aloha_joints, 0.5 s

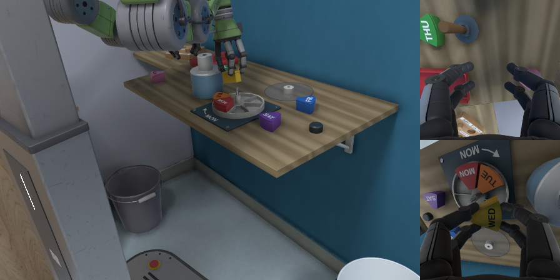R joints -29 -1 68 38 105 153 72, 472 -24 107, -9 -22 -97, 35 90 -24, 32, tips 19 -24 146, 18 23 146, -18 23 146, -18 -24 146. L joints 10 16 26 74 111 158 81, 551 281 99, -1 0 -100, -94 35 1, 53, tips 19 34 147, 18 -34 147, -18 -35 147, -18 35 147. Torso joints 745. Base. Camera -315 -739 463, 59 64 -49, 70 -71 -9
[0.171, 0.287, 0.451, 1.290, 1.937, 2.755, 1.413, 0.42, 0.019, 0.034, 0.147, 0.018, -0.034, 0.147, -0.018, -0.035, 0.147, -0.018, 0.035, 0.147, -0.507, -0.020, 1.185, 0.662, 1.841, 2.679, 1.261, 0.25, 0.019, -0.024, 0.146, 0.018, 0.023, 0.146, -0.018, 0.023, 0.146, -0.018, -0.024, 0.146, 0.745, 0.000, 0.000, 0.000]

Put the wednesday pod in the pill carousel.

[0.172, 0.276, 0.482, 1.271, 1.934, 2.759, 1.409, 0.42, 0.019, 0.034, 0.147, 0.018, -0.034, 0.147, -0.018, -0.035, 0.147, -0.018, 0.035, 0.147, -0.536, -0.026, 1.181, 0.631, 1.934, 2.596, 1.399, 0.13, 0.019, -0.017, 0.144, 0.018, 0.011, 0.143, -0.018, 0.012, 0.143, -0.018, -0.012, 0.143, 0.743, 0.000, 0.000, 0.000]
